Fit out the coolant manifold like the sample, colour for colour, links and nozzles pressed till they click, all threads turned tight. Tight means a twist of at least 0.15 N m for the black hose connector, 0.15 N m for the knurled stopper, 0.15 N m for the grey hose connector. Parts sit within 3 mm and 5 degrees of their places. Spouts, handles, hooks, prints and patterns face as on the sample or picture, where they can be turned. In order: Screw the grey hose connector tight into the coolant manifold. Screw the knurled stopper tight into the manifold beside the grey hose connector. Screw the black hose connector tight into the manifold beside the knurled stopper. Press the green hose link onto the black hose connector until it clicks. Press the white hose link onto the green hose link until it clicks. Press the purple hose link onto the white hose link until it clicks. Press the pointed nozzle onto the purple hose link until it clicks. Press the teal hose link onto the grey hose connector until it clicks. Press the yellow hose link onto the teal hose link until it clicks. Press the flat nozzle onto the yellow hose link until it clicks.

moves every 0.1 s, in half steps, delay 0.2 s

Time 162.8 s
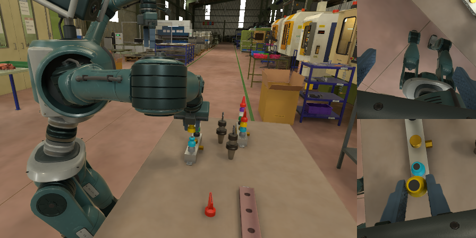C520 R514579445507582557599500487027e493521342 L471515507500600501531501405110e414474555

R507514538
R505518528
R501522518
R500522508
R500522502
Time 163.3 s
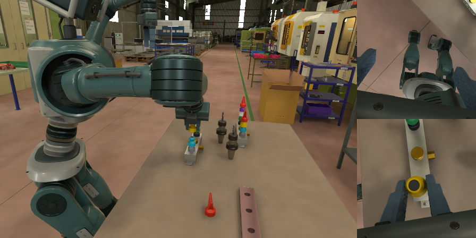C520 R516583455507582557599501487027e500520350 L471515507500600501531501405110e414474555

R500524498
R500528498e504504504
R500530498
R500532500
R502538496
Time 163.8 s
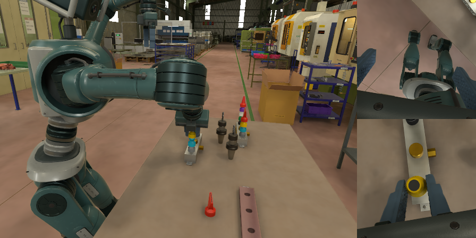C520 R516590455507582557599500487027e502522352 L471515507500600501531501405110e414474555

R502544492
R504546492
R504546492
hold
hold
